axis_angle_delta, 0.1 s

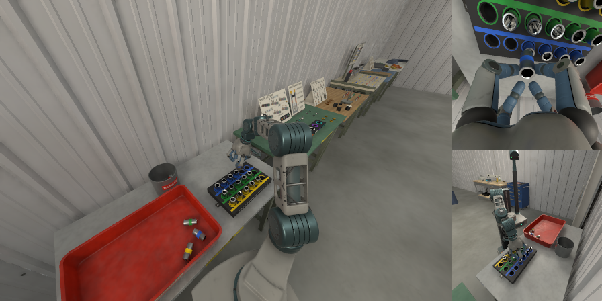R 601 -189 958, 22 15 -96, 24 95 21, 29, tips 0 -29 157, 31 0 157, 0 19 153, -17 0 152. Base. Camera 19 129 1562, 72 -31 -63, -39 -92 0

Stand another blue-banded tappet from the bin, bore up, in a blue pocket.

position: 1.8 -3.1 -1.4; rotation: -0.67 0.72 -0.19 0.9; gripper: 1.4; thumb: 0.0 0.8 -0.3; index: -1.4 0.0 -0.6; middle: 0.0 0.0 0.0; ring: 0.0 0.0 0.0
base: 0.0 0.0 0.0
